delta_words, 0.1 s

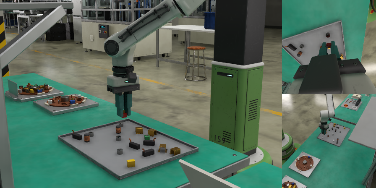R -61 351 1127, -1 100 0, 85 1 52, 17. Base. Camera 411, 0 25 97, 100 1 0

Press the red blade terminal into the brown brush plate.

R left 26 up 24 away 31 ccw 1 close 17 B500500500
